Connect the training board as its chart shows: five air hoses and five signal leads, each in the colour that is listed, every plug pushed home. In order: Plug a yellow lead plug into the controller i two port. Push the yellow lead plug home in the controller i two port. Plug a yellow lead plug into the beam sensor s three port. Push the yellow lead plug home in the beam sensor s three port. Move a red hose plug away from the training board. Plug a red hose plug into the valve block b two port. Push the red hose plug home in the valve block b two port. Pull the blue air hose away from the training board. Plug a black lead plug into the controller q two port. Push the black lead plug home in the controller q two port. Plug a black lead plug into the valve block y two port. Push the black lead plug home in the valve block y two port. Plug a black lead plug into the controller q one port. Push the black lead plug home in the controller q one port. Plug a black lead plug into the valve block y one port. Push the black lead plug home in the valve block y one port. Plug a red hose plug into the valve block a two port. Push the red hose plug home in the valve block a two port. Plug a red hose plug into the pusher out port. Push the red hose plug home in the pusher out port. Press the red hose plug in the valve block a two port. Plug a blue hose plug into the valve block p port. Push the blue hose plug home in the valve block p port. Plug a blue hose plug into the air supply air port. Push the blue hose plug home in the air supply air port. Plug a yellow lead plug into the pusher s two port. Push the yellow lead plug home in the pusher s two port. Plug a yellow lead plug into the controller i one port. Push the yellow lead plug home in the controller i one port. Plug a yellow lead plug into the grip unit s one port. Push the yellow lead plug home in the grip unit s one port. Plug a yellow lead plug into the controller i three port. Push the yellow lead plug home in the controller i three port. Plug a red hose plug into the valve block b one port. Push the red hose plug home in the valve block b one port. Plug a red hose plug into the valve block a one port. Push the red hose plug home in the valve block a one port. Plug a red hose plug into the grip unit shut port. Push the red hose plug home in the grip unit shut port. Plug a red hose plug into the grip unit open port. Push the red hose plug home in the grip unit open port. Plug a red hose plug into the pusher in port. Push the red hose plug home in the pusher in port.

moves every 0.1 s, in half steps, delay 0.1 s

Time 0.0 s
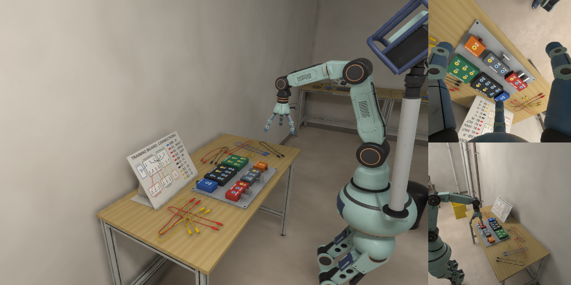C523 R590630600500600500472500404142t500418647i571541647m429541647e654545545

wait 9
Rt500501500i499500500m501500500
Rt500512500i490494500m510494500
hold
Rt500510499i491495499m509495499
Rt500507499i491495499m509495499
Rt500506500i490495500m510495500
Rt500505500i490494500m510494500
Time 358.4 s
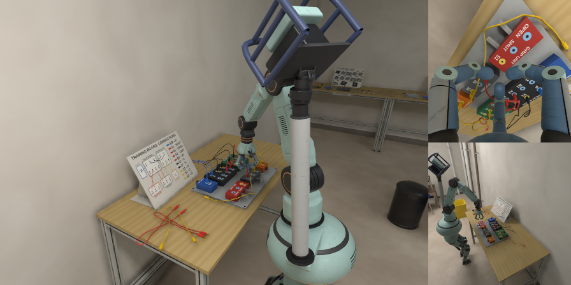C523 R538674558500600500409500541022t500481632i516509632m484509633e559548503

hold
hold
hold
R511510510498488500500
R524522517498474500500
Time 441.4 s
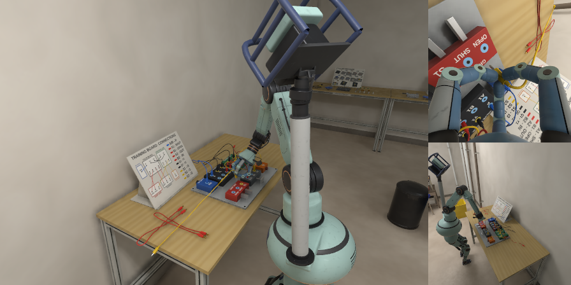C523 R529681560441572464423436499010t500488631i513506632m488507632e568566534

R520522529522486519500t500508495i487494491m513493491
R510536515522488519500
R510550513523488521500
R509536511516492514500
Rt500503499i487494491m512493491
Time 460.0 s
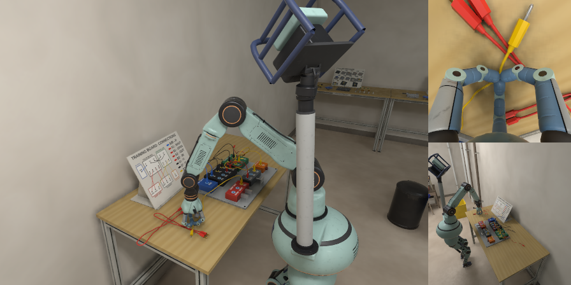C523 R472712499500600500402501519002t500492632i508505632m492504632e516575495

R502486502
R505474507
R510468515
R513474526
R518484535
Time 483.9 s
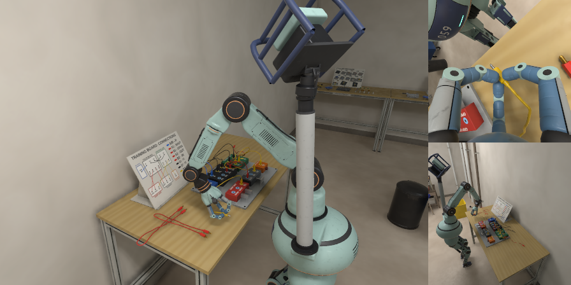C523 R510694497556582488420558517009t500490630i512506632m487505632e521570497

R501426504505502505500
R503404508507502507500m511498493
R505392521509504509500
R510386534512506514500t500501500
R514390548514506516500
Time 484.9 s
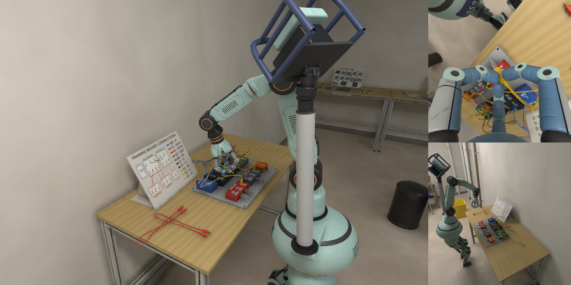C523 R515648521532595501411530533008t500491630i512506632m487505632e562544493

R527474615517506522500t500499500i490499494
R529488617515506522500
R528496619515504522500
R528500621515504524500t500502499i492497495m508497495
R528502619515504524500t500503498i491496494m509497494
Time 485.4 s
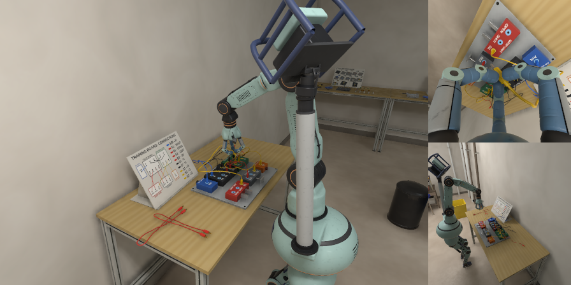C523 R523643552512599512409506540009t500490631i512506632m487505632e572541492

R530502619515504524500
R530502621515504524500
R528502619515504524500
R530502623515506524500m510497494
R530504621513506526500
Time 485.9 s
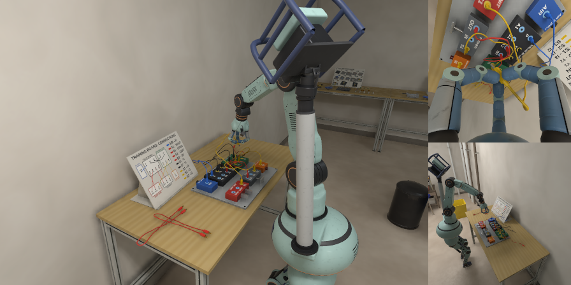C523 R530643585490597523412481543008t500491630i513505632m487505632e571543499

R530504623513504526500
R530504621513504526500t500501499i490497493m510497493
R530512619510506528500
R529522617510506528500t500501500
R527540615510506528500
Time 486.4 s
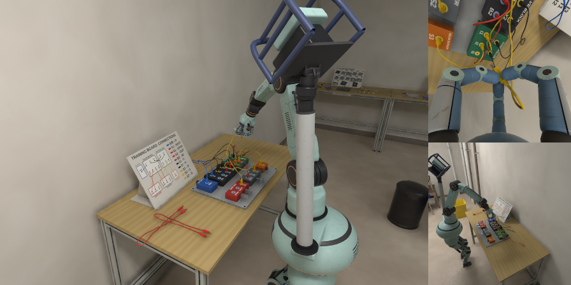C523 R538644617469589533422456545008t500491629i513505632m487505632e572549517

R526556604510506528500i489497493m511497493
R524576592508506527500
R520592577507506525500
R514604560507506523500i489498493
R512616546505506523500m510497493
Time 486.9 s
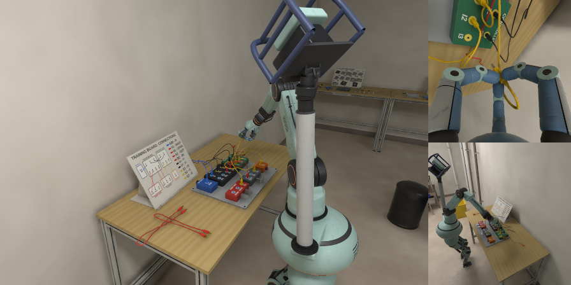C523 R543665643449576540438435544008t500491629i513505632m488505632e577568546

R508600529504504517500t500503499i489496494m511496494
R504570515503504510500
R501562504503502506500
R502578500501502506500
R500568500t500502500i491497494m509497494
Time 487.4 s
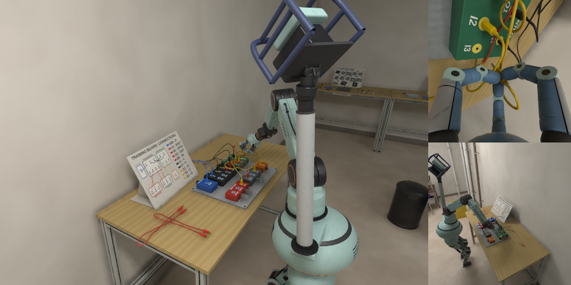C523 R545686647443570543446428545007t500492629i512505633m488505633e579582558

R500534500t500501500i492498495m508498495
Rt500500501i493498496m507498496
Ri494499497m506499496
Rt500499501i495499497m505499497
Rm505500497
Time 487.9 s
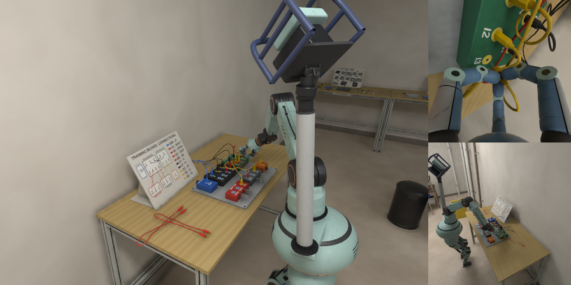C523 R545690647442569543447428545007t500492630i512505633m487505633e579584560

R498502502500500498500t500499502i496500498m505500498
R498504502499500490500t500499502
R498506500498500484500m504500498
R496506499496500481500
R496506501496500483500
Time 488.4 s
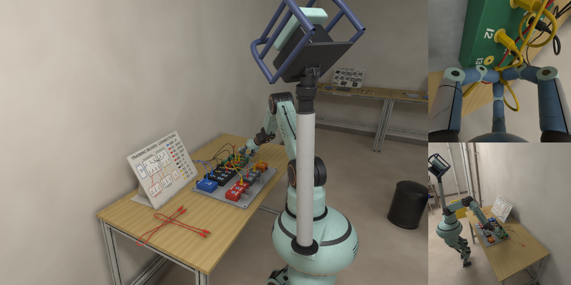C523 R544691647449575542440434546008t500491632i512506633m487505634e577583559

R496504501497500490500t500499500i497499498
Ri498499499m504501498
hold
Rt500499501m503501499
Rm504500499
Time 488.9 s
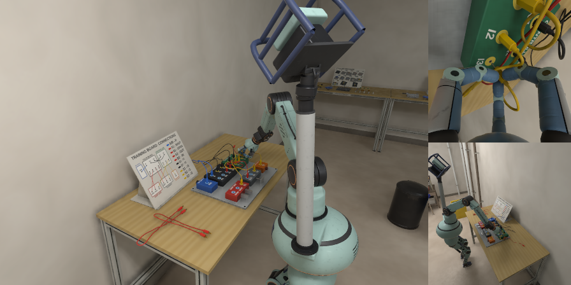C523 R544692647453578541438437547009t500490632i512507633m487505634e575583558

R500502502i497499498m504500498
R502504502
R502506502
R500506502i498499499
R498508502
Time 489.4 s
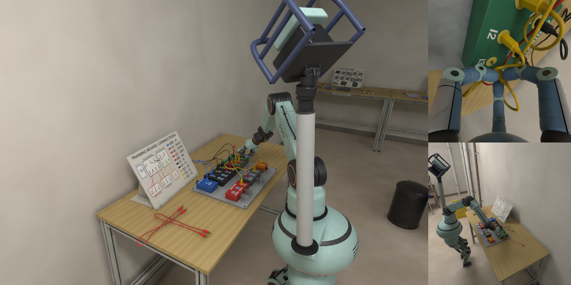C523 R544693648453578541438437547009t500490632i512507633m487505633e576584559

R498508500
R500506500
Rm503500499
hold
hold
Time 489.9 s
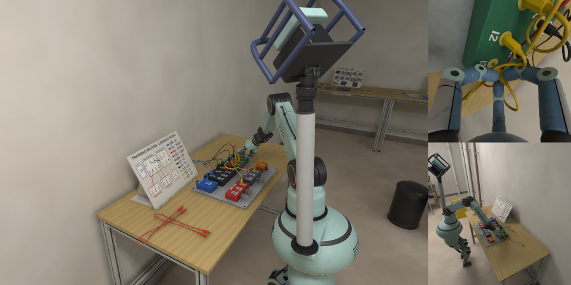C523 R544694648453578541438437547010t500490632i512508633m487505634e576585559

R499502496497500496500
R499502494495500491500t500502499i496497497m506499497
R501506496497500494500t500504497i492494494m509497494
R500512498t500506496i489493492m513495492
R500514498498500498500
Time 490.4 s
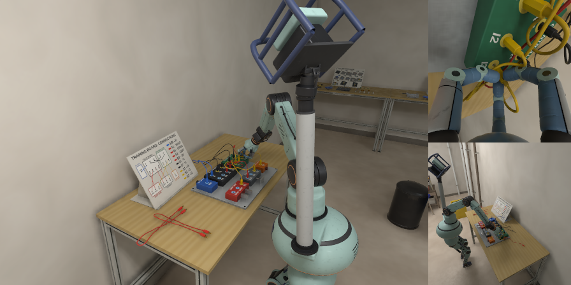C523 R544694647455580539436441548008t500492631i511508633m486505633e575584559

R498514498t500502499i491493494m512496493
hold
hold
Ri492493494m512497493
hold
Rm511498494
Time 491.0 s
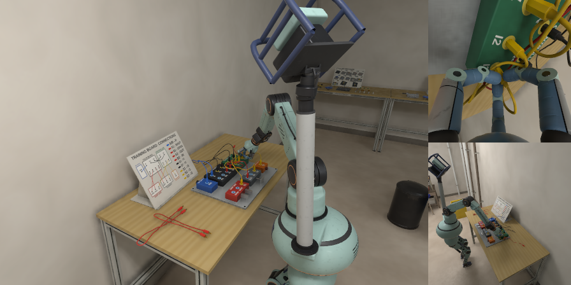C523 R544695647456581539435441549007t500494629i510508633m486504634e575585559

Rt500500501i493494495m510497494
Rt500496502i497496497m506500496
Rt500490503i503499499m500503498
R498504500t500488503i506501500m497505499
Rt500490501i507501500m497505499
Rt500493501i507501501m498505501
R500502498i507500501
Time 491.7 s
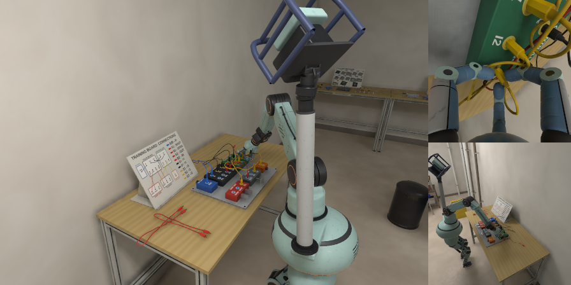C523 R544696647456581539435442549021t500481632i514511632m483509632e575585559

Rt500497501i506499501m500501501
Rm500499500
Ri505498501
R498500498t500501500i504497501
R498500500497500496500t500500499i504498501
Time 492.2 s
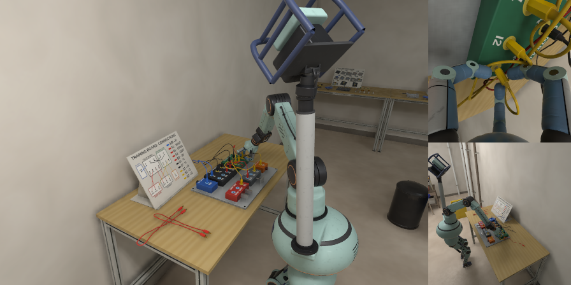C523 R544696647456581539435442549025t500479633i517511632m483509633e575585559

R496500499489498488500t500503499i498497499m504498498
R494498501481498477500t500505498i495496497m506497496
R494498503476498471500t500505498i494495496m507496496
R495498505472500466500i496497498
R495500505472500466500t500501500i499499500m502499500
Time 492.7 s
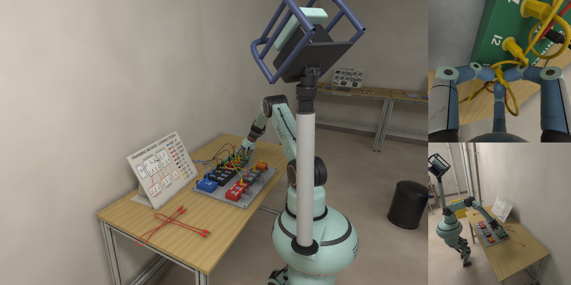C523 R544695647473594522425465557014t500484630i513507630m487506630e570589561

R497500506472502466500t500500501i500501501m502500500
R495500505474502466500t500497502i504503503m496504502
R497500506477500473500
R497500504483500479500i504503502m495505502
Ri501501501m498502501
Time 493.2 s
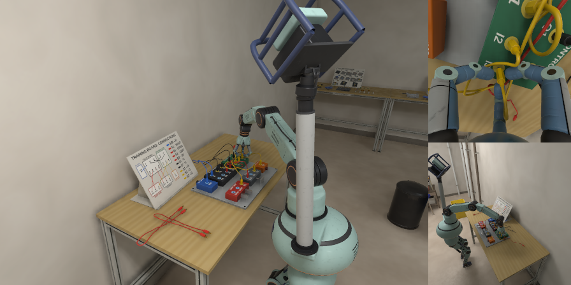C523 R544695648499600501421498561022t500482632i517509633m484510632e564606566

Rm500500501
Rm501499500
hold
Rt500505500i495497499m505497499
hold
Ri495497500m504497500
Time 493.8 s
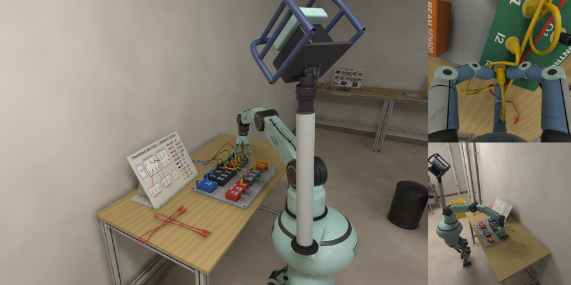C523 R544695648500600500421500561020t500482632i516509633m484509633e564608567

Rt500504500i496498500m504497500
Rt500504500i496498500m504498500
Rt500500499i498499499m502499499
Rt500507495i488493492m512494492
Rt500513490i481489484m519489484
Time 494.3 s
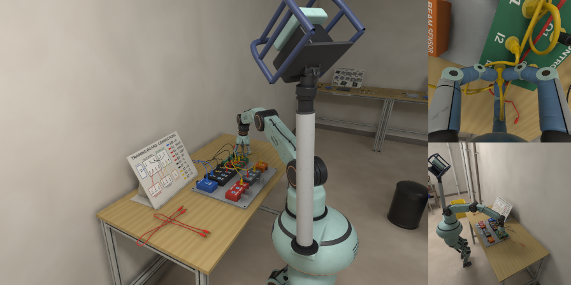C523 R544695648500600500421500561010t500488633i511506633m488506633e564607567

R500502498t500514491i481489484m519489484
R500504498t500512492i482490485m517491486
R500508498i483491486m516491487
R500518498t500511493i484491487m515491488
R500524498t500510493i485492488m515492488
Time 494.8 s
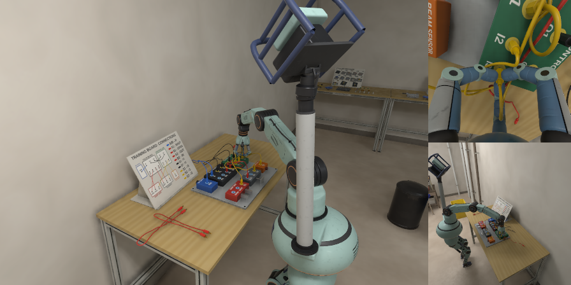C523 R544695648500600501421500561007t500489632i511506632m490506632e564607567

R500526500t500510494i485492489m515492489
R500526500
hold
R500516500t500510493i484491488m516492488
R500512500
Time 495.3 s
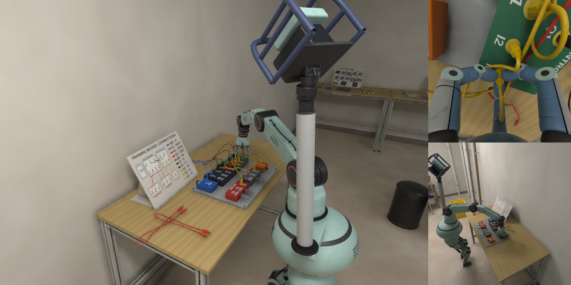C523 R544697648500600501421499561007t500488631i511505632m489506632e564608567

R500508500
R500504500
R500500500
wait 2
Rt500510494i485492489m514492489
Rt500504497i492496493m508496494
Rt500496500i501501498m499501499
Rt500493501i506504500m494504500
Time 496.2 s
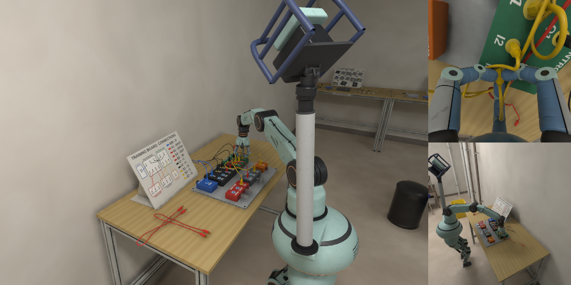C523 R544697648500600500421500561007t500488632i510505632m489506632e564608567

Rt500492501i507505501m494504501
Rm494504501
Rt500498501i503502501m498502501
Ri501500500
Rt500501500i499500500m501500500
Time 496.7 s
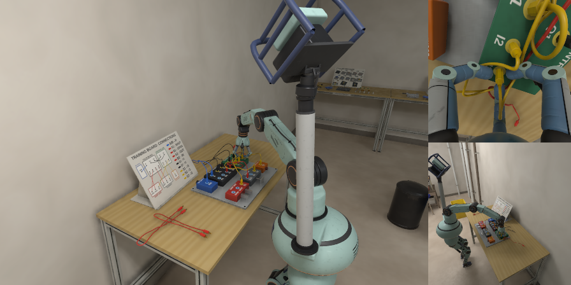C523 R544697648500600500421500561024t500480633i517510633m483510633e564608567

R500498500
R500494500
R500486500
R500470498
R498446498500496498500
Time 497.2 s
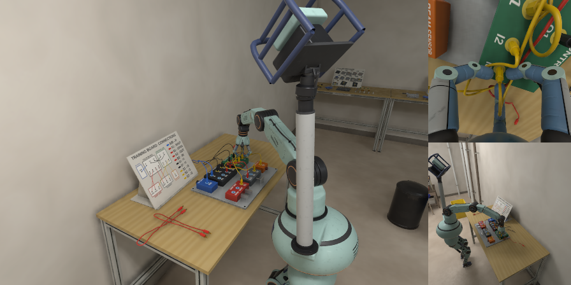C523 R544695647500600500421500561022t500481633i516510633m483510633e564607567

R495424493503490496500
R485404480507478495500
R471396460509468493500
R456406436510464489500m500499499
R442424418510462487500m502498497
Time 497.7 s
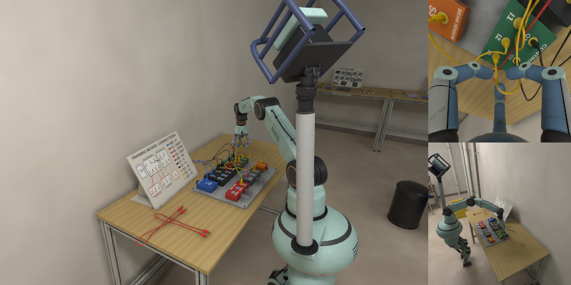C523 R538671639505600507409501542024t500481633i516510633m481511635e560584555

R432446404508464487500m503498497
R429474400506468489500
R427488397504470488500
R429496396504472488500
R426500393504474488500
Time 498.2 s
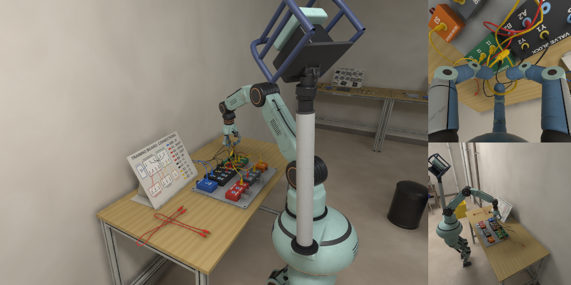C523 R519663613512598517401510514022t500481633i516510633m484509632e552566534

R425500395504474488500
R427502397504476488500
R429502398501476490500
R429500398501476490500
R427500395502478488500
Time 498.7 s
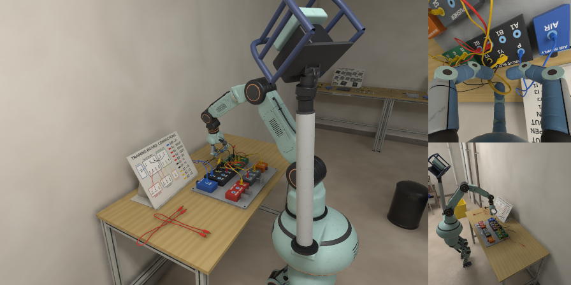C523 R500663585517595524402520491022t500481633i516510633m484509632e544560518

R425502395502478488500
R429502398502478488500
R427502395502476488500
R427504397502476486500
R427512395500476486500
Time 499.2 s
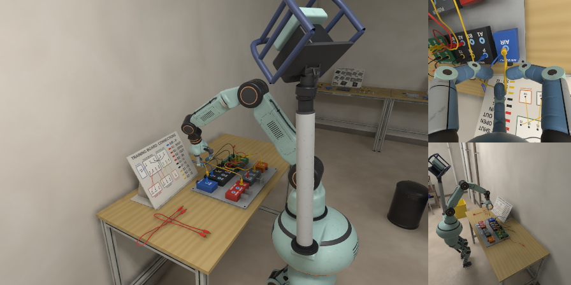C523 R480663557523592531410532471022t500481633i516510633m484509632e534561506

R427520397500474486500
R428528402500474484500
R432540404500474484500
R436554409500474482500
R439570413501472480500
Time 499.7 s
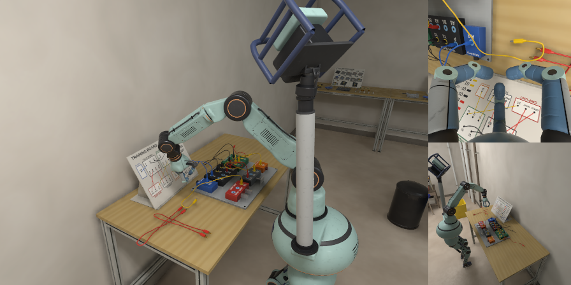C523 R461672530529588538425546451022t500481633i516510633m484509632e518573495

R446586424501470480500
R460588440498472482500
R475572462498480486500
R486564482499486490500
R493576491499486492500
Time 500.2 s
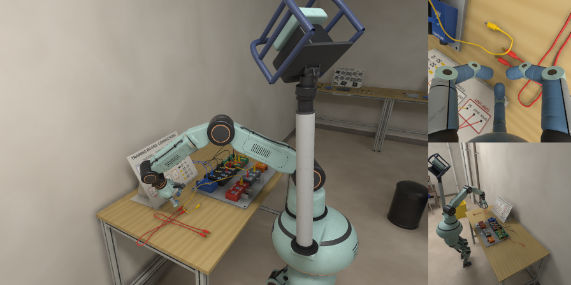C523 R452691517534583544444555438022t500481633i516510633m484509632e505591488

R495578493499488492500
R497546496m500500501
hold
hold
R502500500
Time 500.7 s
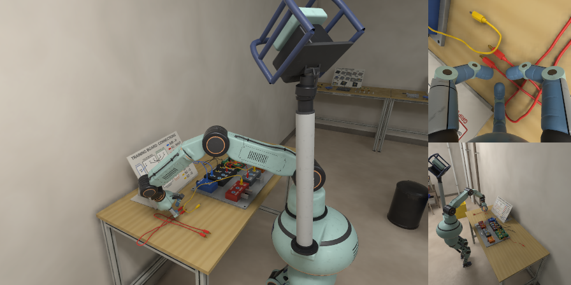C523 R451703515535582546451558435022t500481633i516510633m484509633e500601486

R506496503500498500500
R517482508500496500500
R530472514500492502500
R546470518498488502500
R554478521498488500500
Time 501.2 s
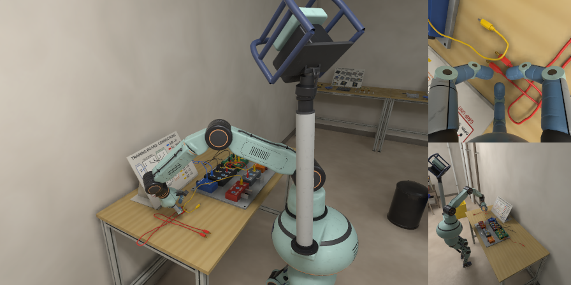C523 R457698518531582548455557431022t500481633i516510633m484509633e505591488

R544490518500490500500
R538508515500492500500
R548530519500490498500
R548538521500488498500
R527522512
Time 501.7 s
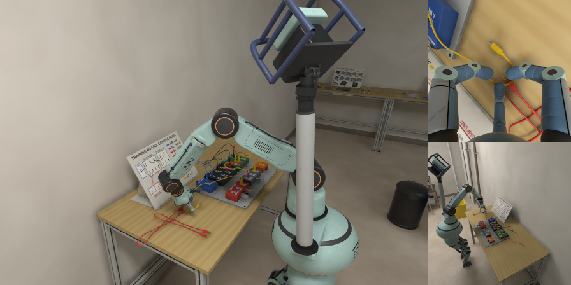C523 R469701523527582550461557428022t500481633i516510633m484509633e509584490

hold
hold
hold
R509506511500502500500
R517514522500506502500
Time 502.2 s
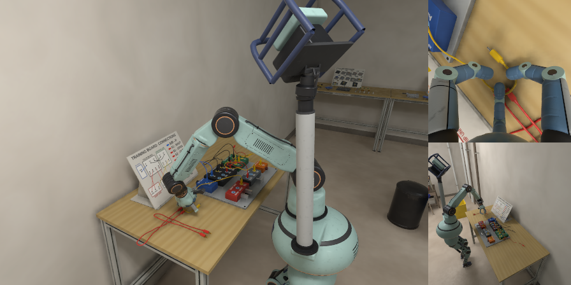C523 R471703525526582551462557427022t500481633i516510633m484509633e509584491

R523522527500508502500
R521524525498508500500
R514518518498506500500
R507512511
R505516507
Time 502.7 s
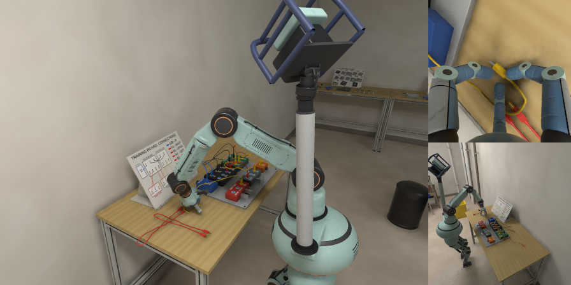C523 R476708530529583548458556429022t500481633i516510633m484509633e509586495

R505520507
hold
hold
Rt500505500i496498500m505498500
R500504500
Rt500505500i496498500m505498500
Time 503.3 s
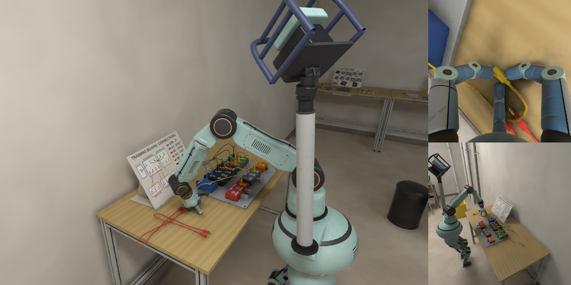C523 R476710531528583548458556429019t500482633i516509632m484508633e508587496

Rt500500499i499500500m501500500
Rt500502498i496499498m504499497
Rt500503498i495498497m505498496
Rt500503499m506498497
Rt500503499i494498497m506498497
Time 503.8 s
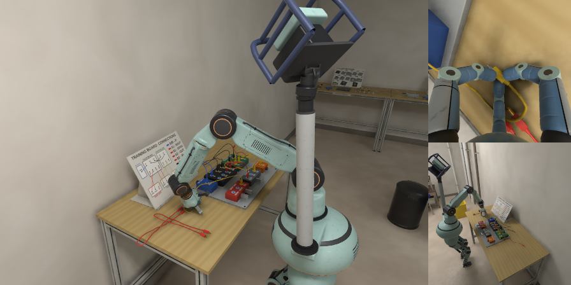C523 R476711531528583548458556429011t500486631i513506632m488506632e508587496

R500504500t500503499i494497496m507497496
Rt500503499i493497496m508497495
R500506502
hold
hold
hold
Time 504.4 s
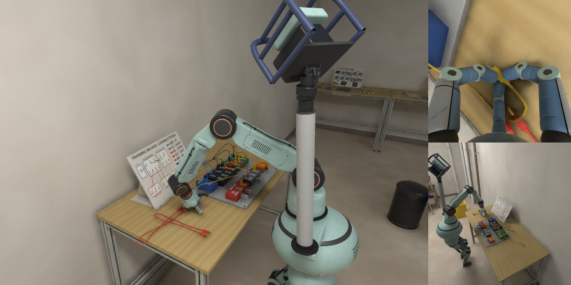C523 R476711531528583548458556429009t500489629i513505632m488505632e508588496

R502504500
R502496500
R502486502
R500470502
R500458500i492498495
R500450498t500501500
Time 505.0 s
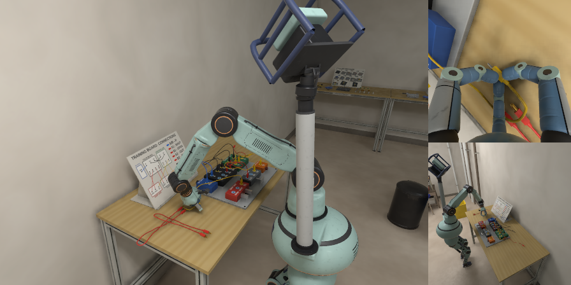C523 R476705531528583548458556429009t500490629i513505632m488505632e510584496

R500448500
R500460500
R500474500
R500486500
hold
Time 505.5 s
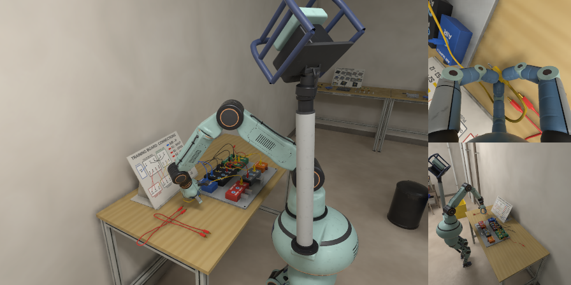C523 R476696531528583548458556429008t500490629i513505632m488505632e514577495

hold
R500470500502502500500t500502499i491497494m509497494
R500438500502506502500t500504498i489495492m511495492
R503412504501512506500
R509396509503520510500t500503499
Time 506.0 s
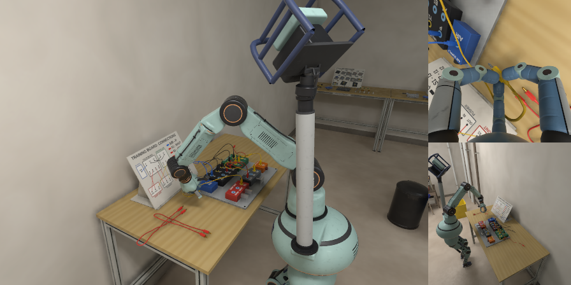C523 R477684531529583548453556431007t500491628i513505632m489505632e520571494

R518384519504526515500
R526384530506530517500
R537386543506532519500t500501500
R547396555505534521500
R557414570503536525500
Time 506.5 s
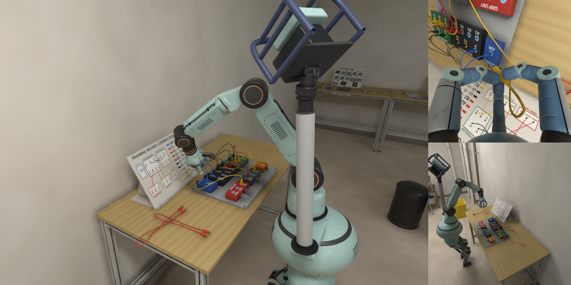C523 R485653541526586544427547450007t500491628i513505632m488505632e541554496

R566434581502534529500
R572452594500534532500
R574472599500532532500
R571488600498528532500i488496492m512496491
R569496602497526534500
